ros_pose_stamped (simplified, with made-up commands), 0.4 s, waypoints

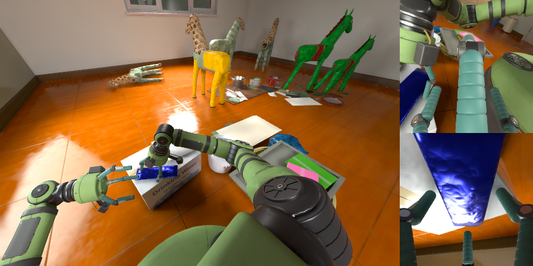R 523 -153 179, 23 30 -92, -97 17 -19, 89. L 438 -67 303, -49 -87 -6, -65 32 69, 90. Head -43 39. Camera 112 -58 704, 56 -53 -63, -68 -73 0
right_pose: {position: {x: 0.5230, y: -0.1527, z: 0.1787}, orientation: {x: -0.644, y: 0.740, z: 0.037, w: 0.190}}
right_gripper: {position: 0.0886}
left_pose: {position: {x: 0.4378, y: -0.0669, z: 0.3027}, orientation: {x: 0.573, y: -0.447, z: 0.099, w: 0.679}}
left_gripper: {position: 0.0897}
head: {pan: -0.754, tilt: 0.688}

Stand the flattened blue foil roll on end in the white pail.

right_pose: {position: {x: 0.4932, y: -0.1921, z: 0.1957}, orientation: {x: -0.603, y: 0.692, z: 0.079, w: 0.388}}
head: {pan: -0.754, tilt: 0.689}
